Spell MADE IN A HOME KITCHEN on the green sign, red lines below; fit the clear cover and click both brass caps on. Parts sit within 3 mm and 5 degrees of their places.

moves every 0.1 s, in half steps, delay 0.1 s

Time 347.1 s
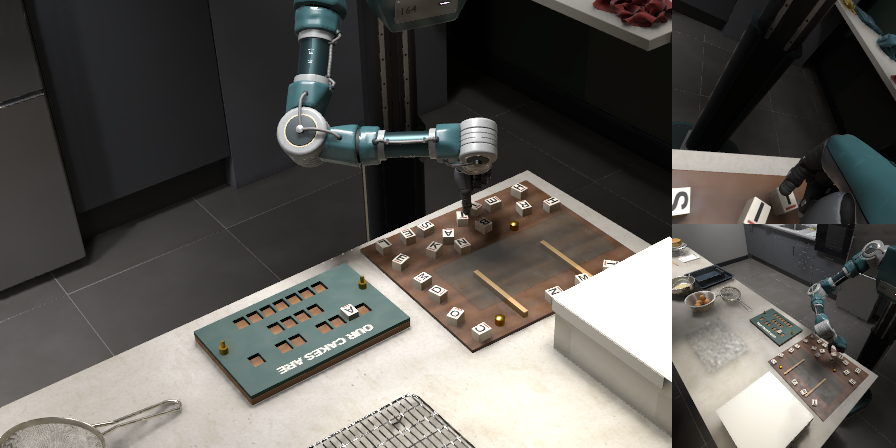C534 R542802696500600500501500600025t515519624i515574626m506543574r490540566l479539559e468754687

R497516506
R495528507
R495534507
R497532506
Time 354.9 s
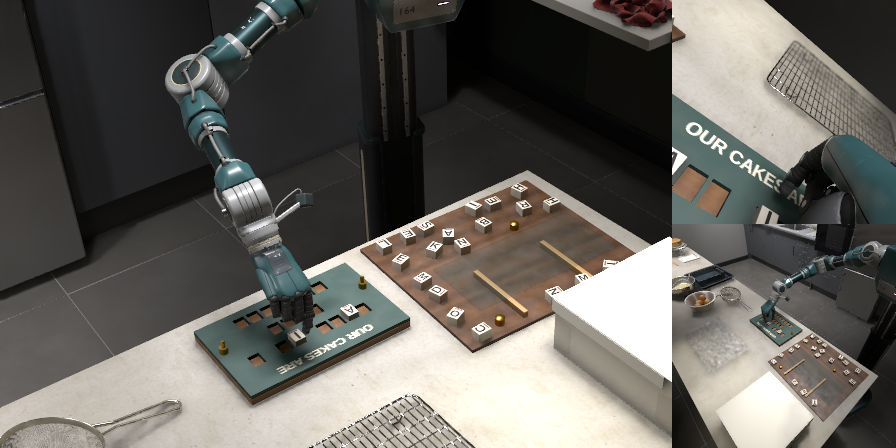C534 R462798612500600499552499415025t515519624i515575626m506544573r490541564l479539558e415730706

R575484583502520500500r500500502
R579494584500520498500
R579500584500520498500
R579500582502520498500
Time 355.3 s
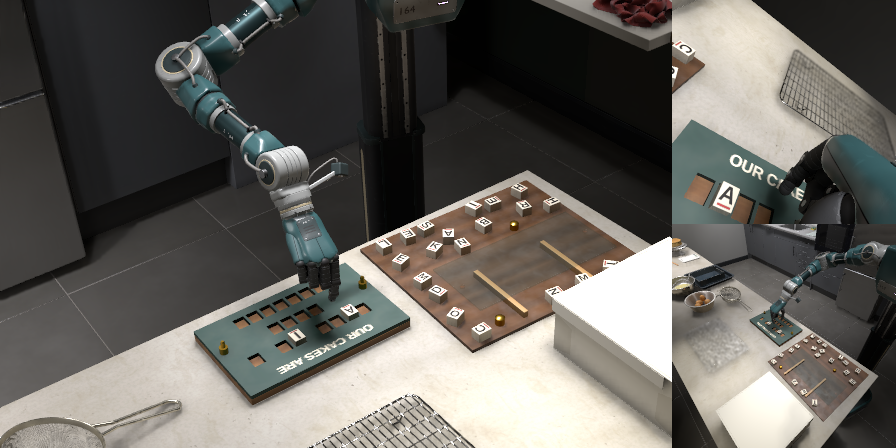C534 R477795628500600499540499408025t515519624i515575626m506543574r490541566l478539559e413730711

R578500581502520500500
R578498581500520500500
R577498583500520500500
R578498581500518500500
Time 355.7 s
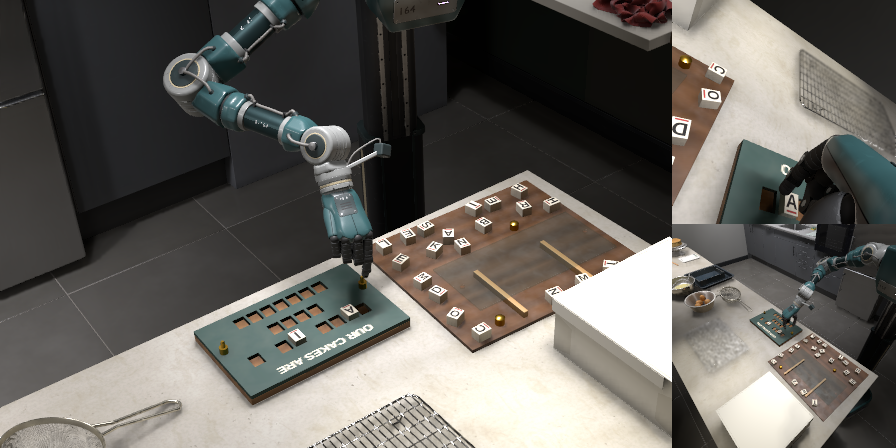C534 R490795642500600500528499404025t515519624i515575626m506543574r490541566l478539559e416737714

R578500581502518500500
R579502582502518500500
R579500582500520500500
R578500581500520502500
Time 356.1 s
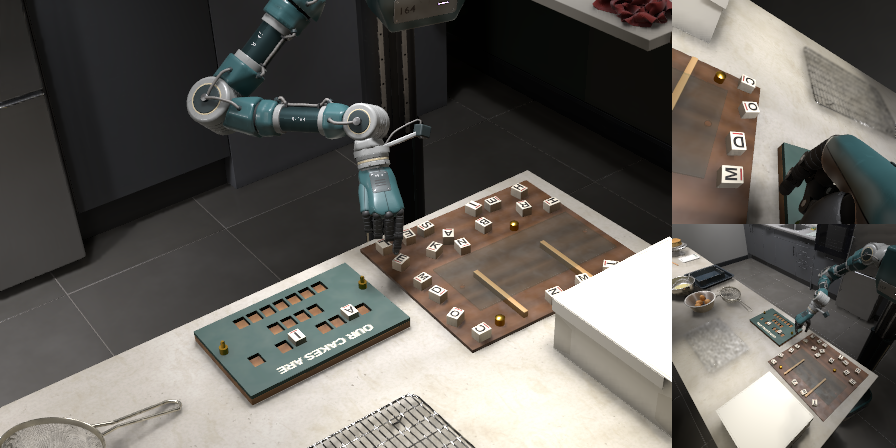C534 R508795660501600500513500401025t515519624i515575626m506543574r490541566l478539559e430756717

R578502581500520502500e581568515
R576506579502518500500e584560518
R569518572502516500500e578552523
R558528563500514500500e565542527
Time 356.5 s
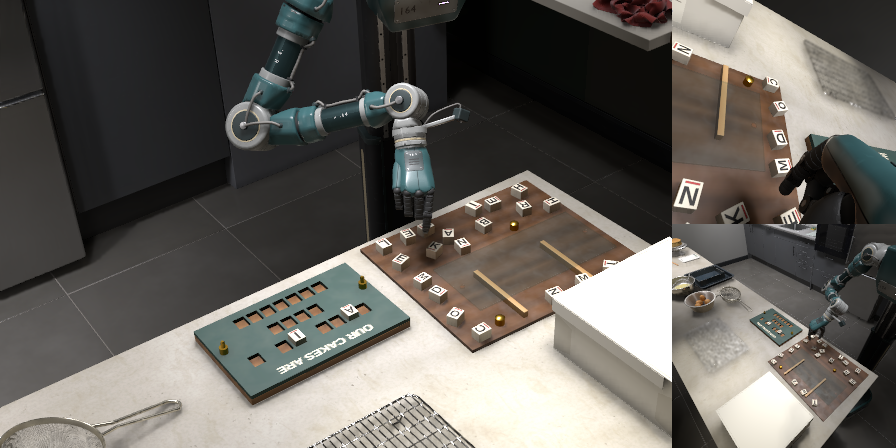C534 R524795676501600500500500400025t515519624i515575626m506543574r490541566l478539559e447769721

R540532544500510500500e543526524
R523526525500506500500
R509516511
hold
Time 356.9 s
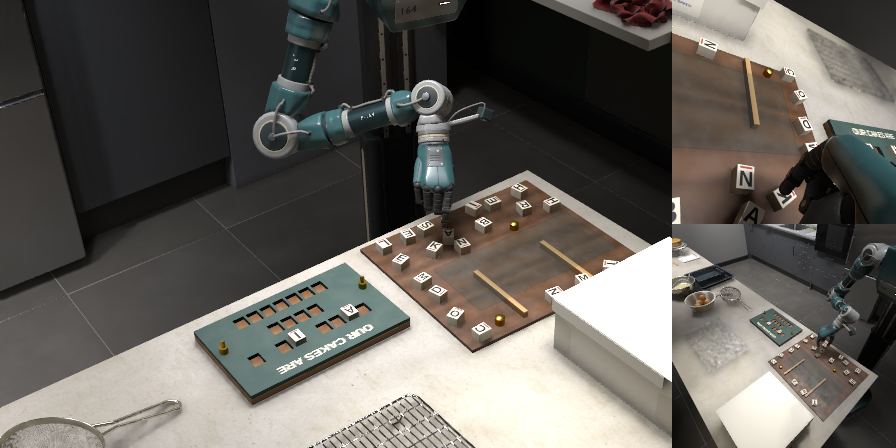C534 R531801683500600500493500400025t515519624i515575626m506543574r490541566l478539559e453772725

hold
R502500502
R504502503
R504508501
R506518497
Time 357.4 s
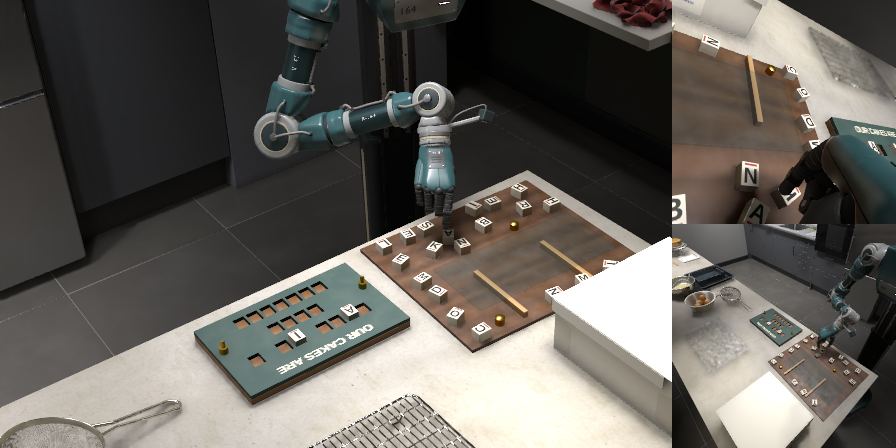C534 R531802684500600500493500400025t515519624i515575626m506543574r490541566l478539559e453773725

R507530495
R506536497
R504532501
R504522503
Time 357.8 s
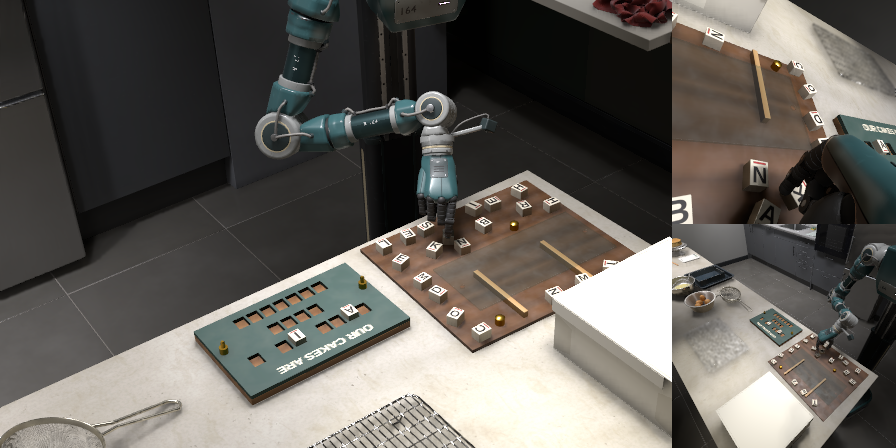C534 R532808682500600500493500400025t515519624i515575626m506543574r490541566l478539559e453773726

R502512502
hold
hold
hold
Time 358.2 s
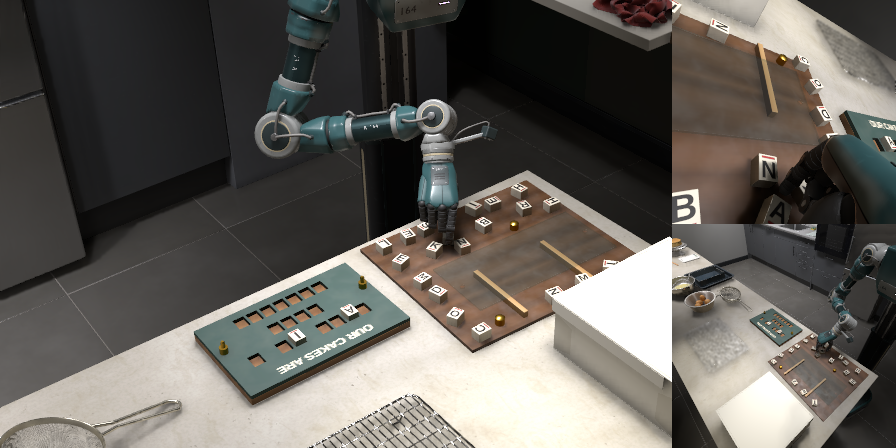C534 R532810682500600500493500400025t515519624i515575626m506543574r490541566l478539559e453773727

Rt500505500i500493499
R502500502
R502502502t500505500i500494500
Rt500504500i500496500
Rt500504500i500496500
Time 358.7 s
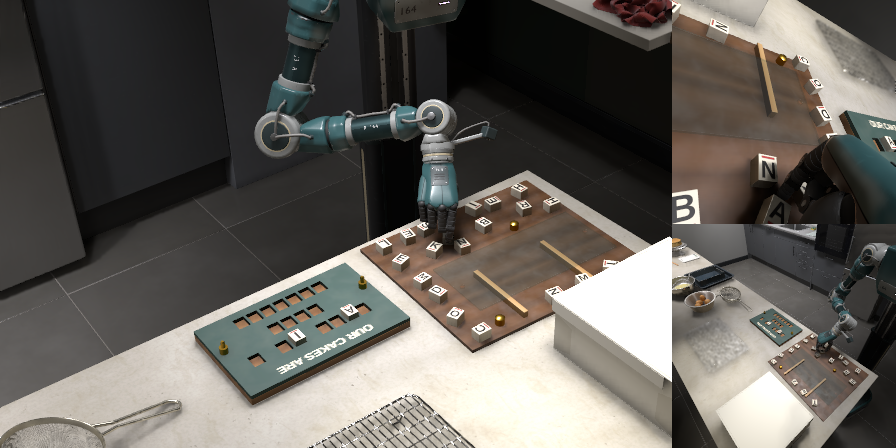C534 R532811682500600500493500400017t515524624i515569625m506543574r490541566l478539559e453773727

R502498502t500504500i500495500
R502496502t500504500i500498500
R502490502t500504499i500496499
R502478502t501508498i501491497m500500498r500500497l501501498
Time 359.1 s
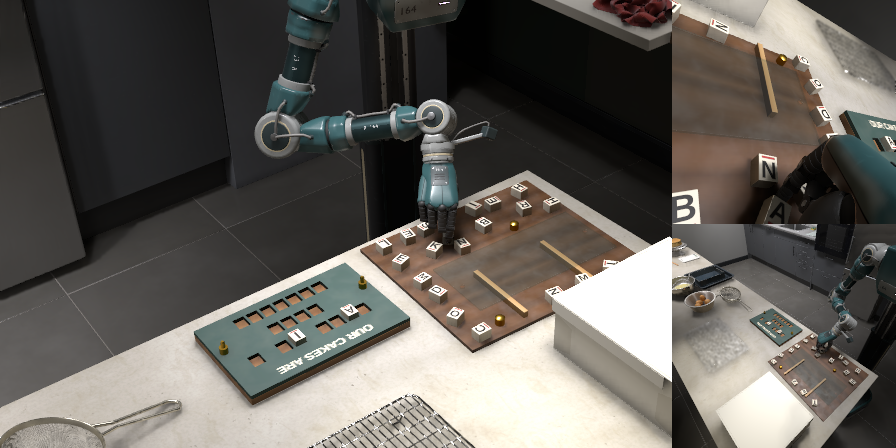C534 R532810682500600500493500400013t515527625i515567626m506543574r490541566l478539559e453773727

R498462500t501512497i502487496m500500497e500496484
R489440490500498502500t501512497m500500497r500500497l501501497e493490475
R475426478500494502500t501513497m500500497r500500497e482482467
R449440457500490500500i501488497m500500497r500500497l500500498e450468467
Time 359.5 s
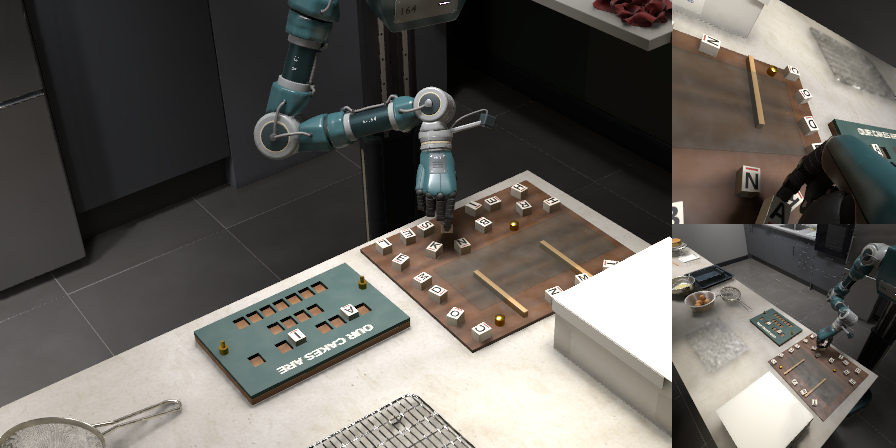C534 R530799680500600500495500400012t515527624i516565625m506544570r490541562l479540556e452771723

R428466435500486500500m500500497r500500497l500500498e418450468
R416488424500482500500
R414494421500482500500m500500497r500500497l500501498
R416498422500482500500
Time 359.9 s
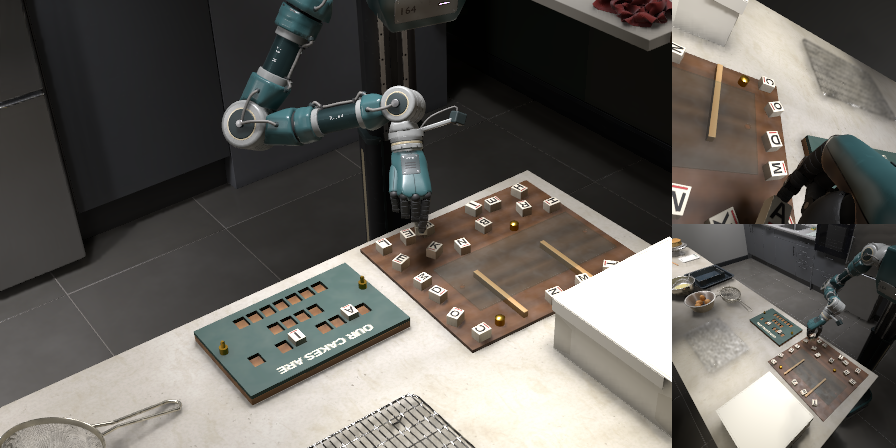C534 R513795665500600500506500400012t515527624i515565625m506544567r490541559l479540554e434760717

R418498422500482500500
R416500422500482500500m500500497r500501498l500501498
R414500421498482500500
R414500421498484500500e443418490
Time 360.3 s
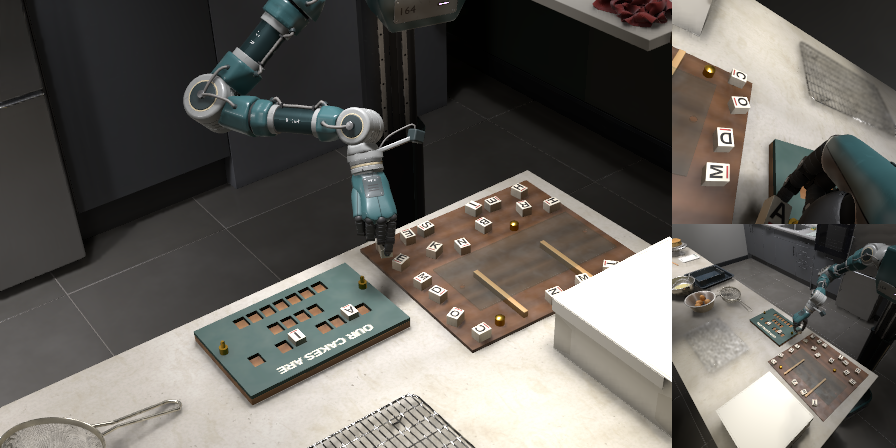C534 R498795651500600501518501402012t515527624i515565625m506544564r490541557l478542552e423748716

R414498423500484500500m500501499r499501499e455424488
R416498422500482500500
R416498422498482500500
R414498421498482500500
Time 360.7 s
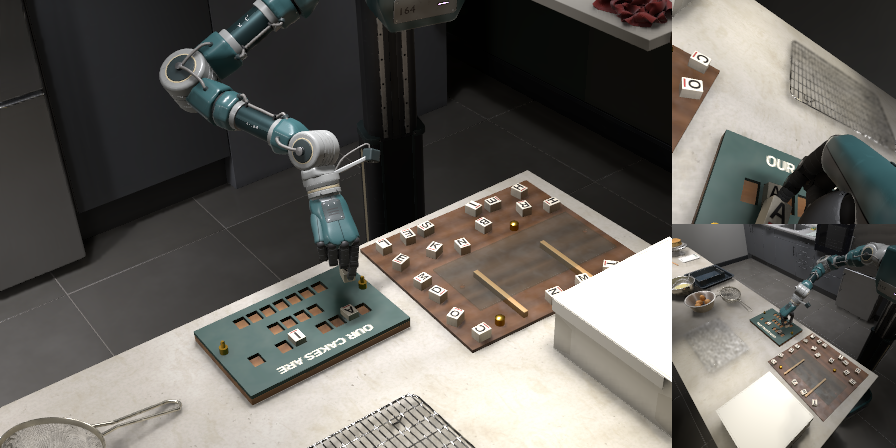C534 R478795632500600501531501405013t515527624i515565625m506545563r490542556l478542551e413731713

R414496421498484500500
R414496419498484500500
R414498421498482500500
R414500421498482502500
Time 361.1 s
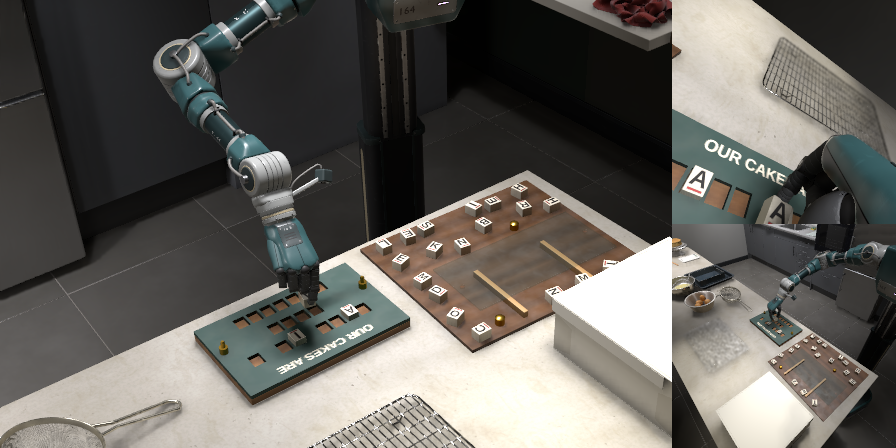C534 R460795616501600500543500410013t515527624i515565625m506545562r490542556l478542551e413727708

R418502424498482502500
R425512429498484502500
R438526441500486502500
R461534464500490502500
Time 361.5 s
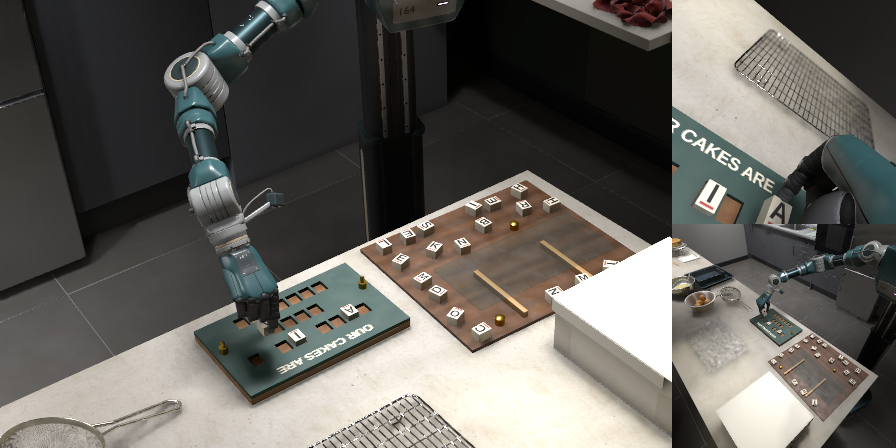C534 R444798601500600500552500415013t515527624i515565625m506545562r490542556l478542551e421732700

R482532485
R494520499
hold
hold
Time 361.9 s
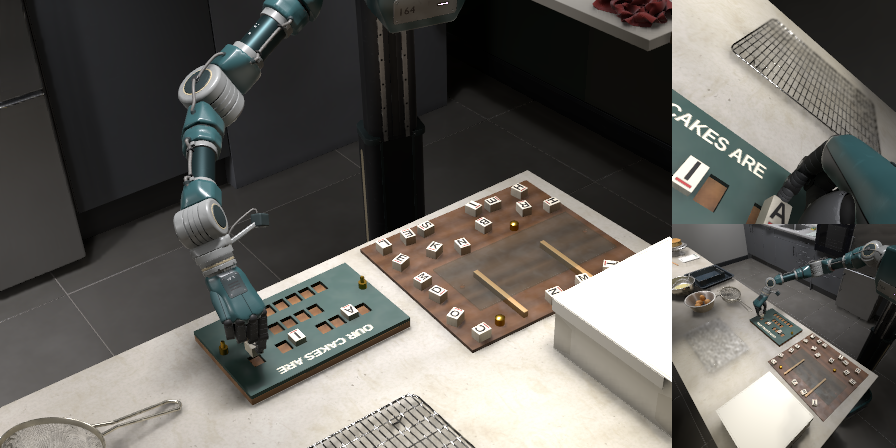C534 R441803599500600500554500416013t515527624i515565625m506545562r490542556l478542551e425735697

hold
R504502503
R504508501
R504512503
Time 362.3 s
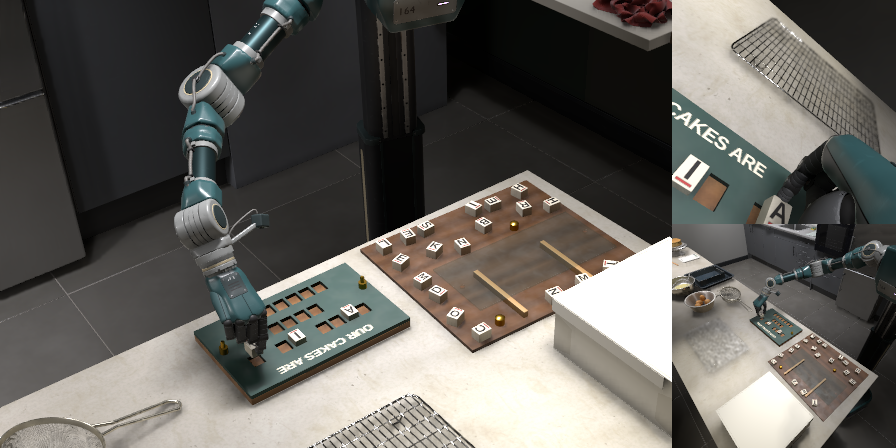C534 R442803598500600500554500416013t515527624i515565625m506545562r490542556l478542551e426735697

R504514503
R501514504
R501512504
R501510504
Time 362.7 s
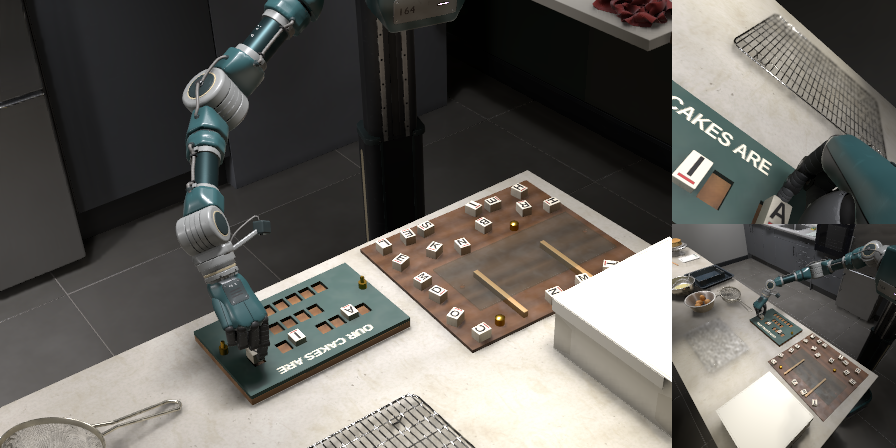C534 R442807598500600500554500416013t515527624i515565625m506545562r490542556l478542551e427737696

R504512503
R504512503
R502510502
hold
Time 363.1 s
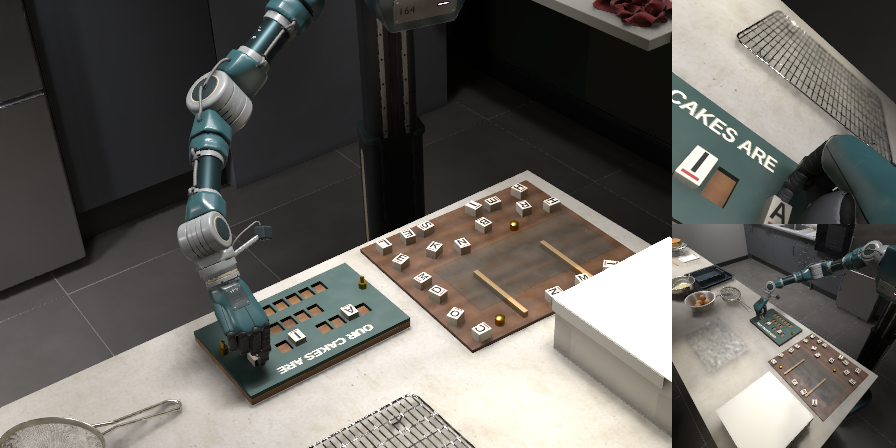C534 R442809598500600500554500416013t515527624i515565625m506545562r490542556l478542551e429738696

R501500504
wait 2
Rt500507499i501494499
R501498504t501500500i500499500
Rt500499500i500501500
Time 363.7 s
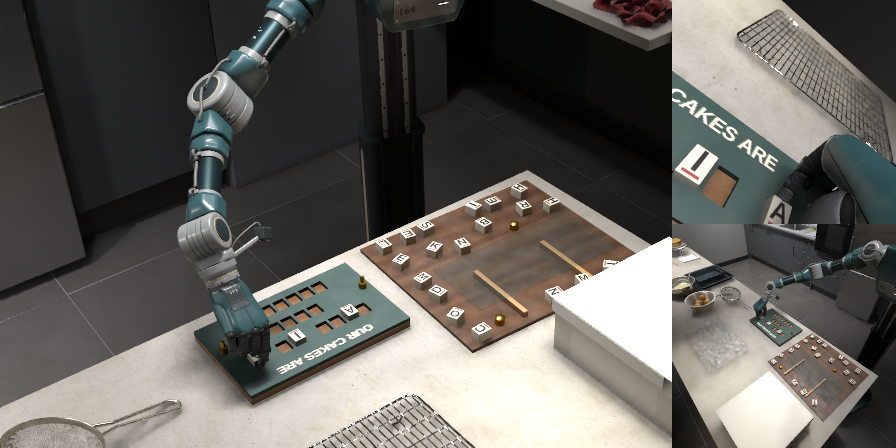C534 R442809598500600500554500416014t515526625i515566626m506545562r490542556l478542551e429738696

R501496504t500498500i500501500
Rt500498500i500502500
R501494504t500497500i500503500
Rt500494500i500507500m500499504r500500503l501498502
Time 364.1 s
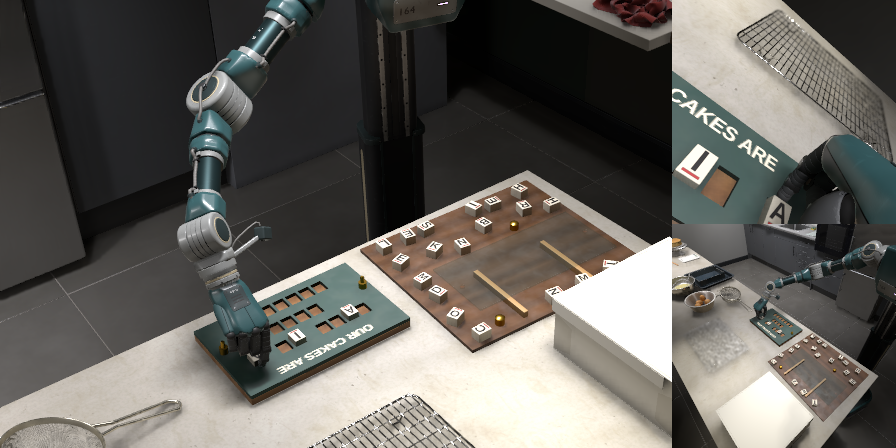C534 R442809598500600500554500416017t515524625i515568626m506545563r490542556l478542551e429738696

R502492502t500495500m500498507r500499504l500499503
R501484504500498500500m500499509r501497505l501498506
R505468507r500499505
R514446514500496500500m500501504r500500504l500500503
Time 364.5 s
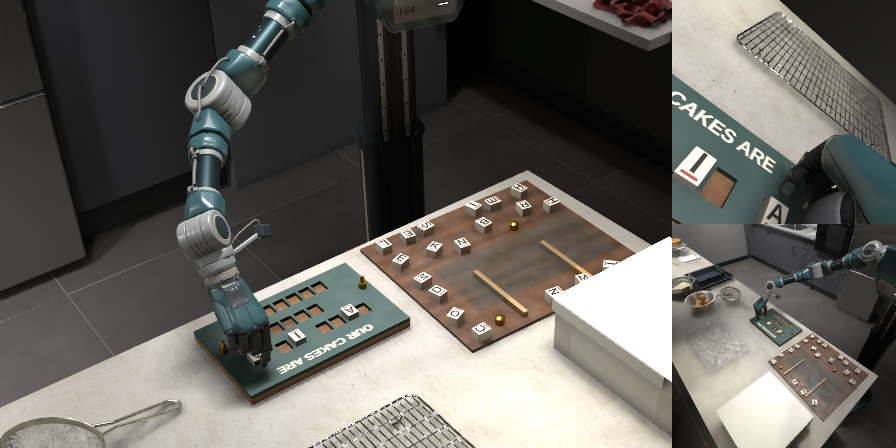C534 R442807598500600500555500416024t515519625i515574626m506543571r490540561l479540556e428737696

R529430524500492500500m500500502r500501503l500500502
R554440544500484500500m500500502r500500502l500500502
R580466562500478498500r500500502
R593488570500474498500e477490523
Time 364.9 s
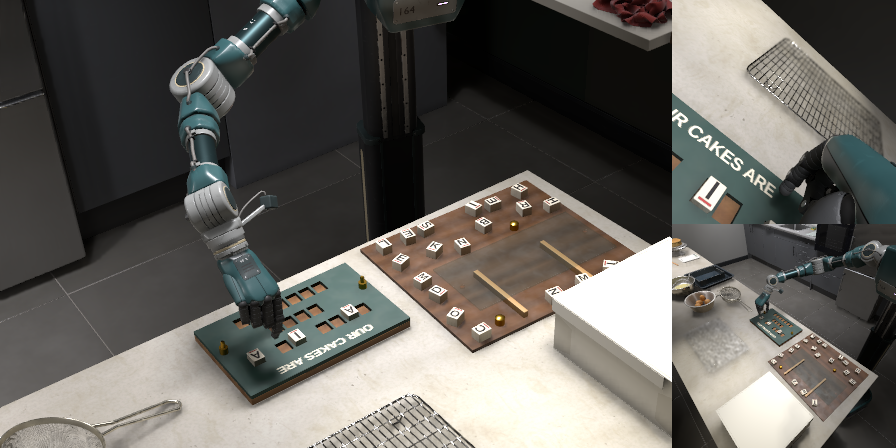C534 R452795606500600500563500422025t515519625i515574626m506543574r490540565l478540559e419732702

R595494570500472500500r500500501
R595498572500472500500
R595500572500472498500
R595500572502472498500
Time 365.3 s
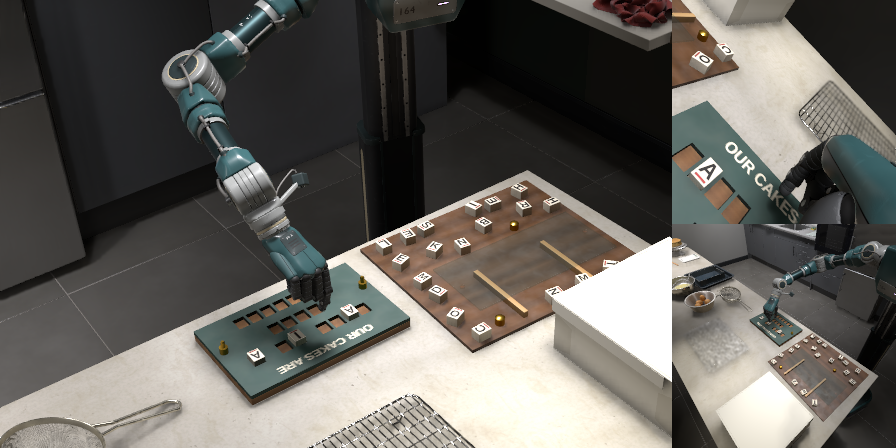C534 R471795619500600500577500436025t515519625i515574626m506543574r490540566l478540559e416731705

R595498572502472500500
R595498572500472500500
R593500572500472500500
R593500572500472500500
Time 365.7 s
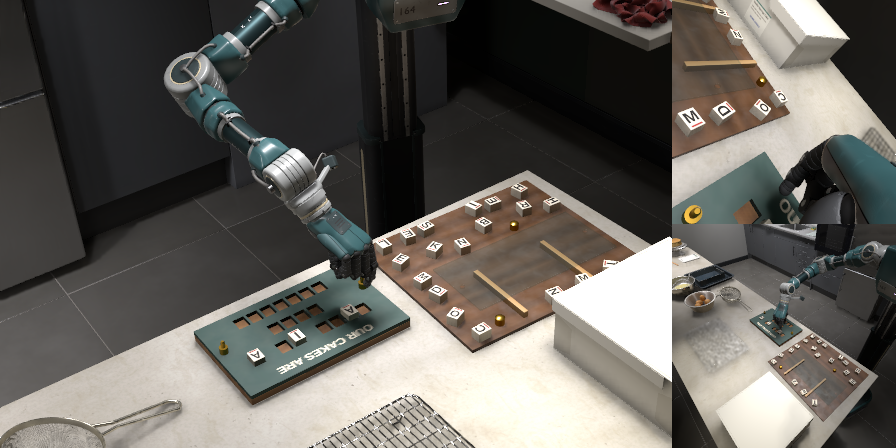C534 R490795633500600500588500452025t515519625i515574626m506543574r490540566l478540559e418733706

R593498570500472500500
R595498570500472498500
R595498570500472498500
R593500572500472500500
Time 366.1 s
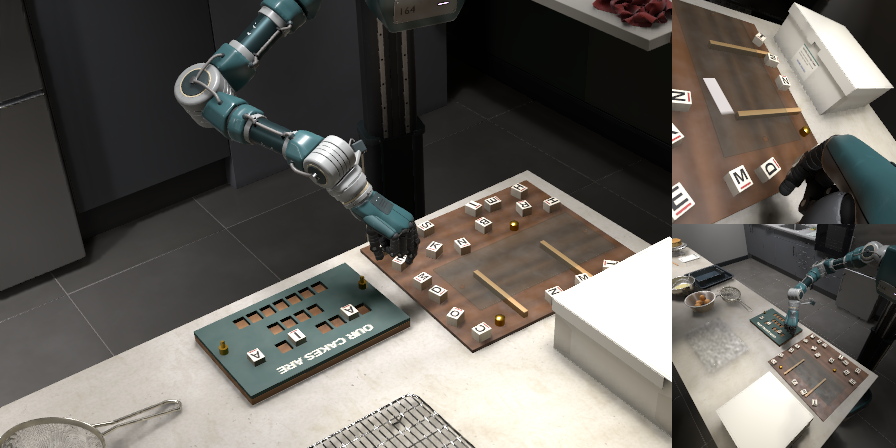C534 R509795647500600500596500470025t515519625i515574626m506543574r490540566l478540559e423739703

R593500572500472500500
R593500570500472500500e545530478
R593498570500474500500e550530477
R593498570500474500500
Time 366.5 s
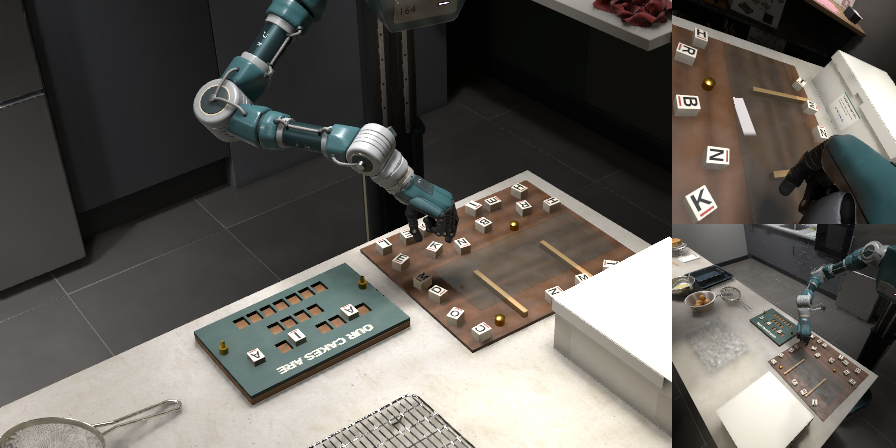C534 R528795661500600500599500490025t515519625i515574626m506543574r490540566l478540559e433746699

R593498572500472500500
R593498570500472500500
R593498570500472500500
R593500570500472500500
